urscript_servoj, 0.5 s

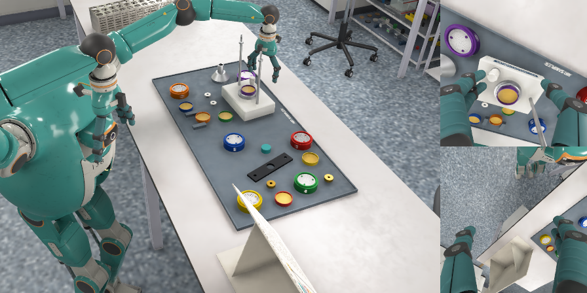R joints -12 146 63 97 -36 100 141, 320 -192 367, 0 0 -100, 1 100 0, 126, tips 0 -75 146, 12 74 147, -12 74 147. L joints 107 79 -112 47 -60 86 -42, 506 583 127, -1 -2 -100, 89 -45 0, 93, tips 0 56 145, 12 -54 147, -12 -55 147. Torso joints 472. Base. Camera 837 -962 1108, -23 72 -65, 95 32 1
servoj([-0.2138, 2.5440, 1.0913, 1.6946, -0.6262, 1.7408, 2.4642]) # right
rq_move(0) # right
set_thumb([0.000, -0.075, 0.146]) # right
set_index([0.012, 0.074, 0.147]) # right
set_middle([-0.012, 0.074, 0.147]) # right
servoj([1.8714, 1.3860, -1.9525, 0.8272, -1.0394, 1.4949, -0.7369]) # left
rq_move(67) # left
set_thumb([0.000, 0.056, 0.145]) # left
set_index([0.012, -0.054, 0.147]) # left
set_middle([-0.012, -0.055, 0.147]) # left
set_torso([0.472])
set_base([0.000, 0.000, 0.0000])

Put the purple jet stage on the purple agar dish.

servoj([-0.2145, 2.5445, 1.0911, 1.6937, -0.6264, 1.7408, 2.4635]) # right
servoj([1.8236, 1.5417, -1.9538, 0.8285, -1.0533, 1.4852, -0.7692]) # left
rq_move(66) # left
set_base([0.000, 0.000, -0.0001])
